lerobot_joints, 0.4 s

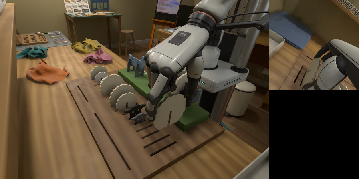R joints -35 21 90 -42 46 41, 657 351 154, 1 4 -100, 100 1 1, 67, tips 22 6 177, 21 127 178, 9 61 93, -14 58 83, -30 58 75. Torso joints 417. Camera 912 583 405, -45 -72 -52, -86 52 3
{"j1.pos": -34.5, "j2.pos": 20.6, "j3.pos": 90.4, "j4.pos": -41.7, "j5.pos": 45.8, "j6.pos": 41.2, "grip.pos": 49, "thumb_x.pos": 21.6, "thumb_y.pos": 5.6, "thumb_z.pos": 177.0, "index_x.pos": 21.3, "index_y.pos": 126.6, "index_z.pos": 178.2, "middle_x.pos": 8.8, "middle_y.pos": 61.5, "middle_z.pos": 92.5, "ring_x.pos": -13.7, "ring_y.pos": 57.8, "ring_z.pos": 82.6, "little_x.pos": -30.3, "little_y.pos": 57.8, "little_z.pos": 74.7, "t1.pos": 416.8}

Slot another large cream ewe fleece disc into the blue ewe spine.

{"j1.pos": -33.2, "j2.pos": 7.5, "j3.pos": 97.0, "j4.pos": -39.1, "j5.pos": 52.3, "j6.pos": 32.8, "grip.pos": 39, "thumb_x.pos": 22.3, "thumb_y.pos": 24.2, "thumb_z.pos": 177.6, "index_x.pos": 22.4, "index_y.pos": 106.8, "index_z.pos": 178.1, "middle_x.pos": 8.8, "middle_y.pos": 64.2, "middle_z.pos": 89.1, "ring_x.pos": -14.2, "ring_y.pos": 60.1, "ring_z.pos": 79.2, "little_x.pos": -30.7, "little_y.pos": 59.4, "little_z.pos": 72.6, "t1.pos": 416.8}
